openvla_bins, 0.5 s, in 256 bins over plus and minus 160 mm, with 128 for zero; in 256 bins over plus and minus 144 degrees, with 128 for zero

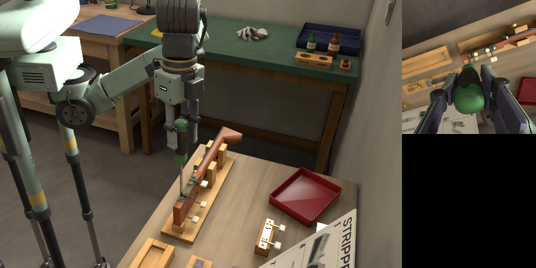R -42 4 724, -2 85 53, 66 -39 65, 33. Base. Camera 689, 3 -82 -57

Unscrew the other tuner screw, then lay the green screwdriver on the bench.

128 132 130 128 112 118 50 128 128 128
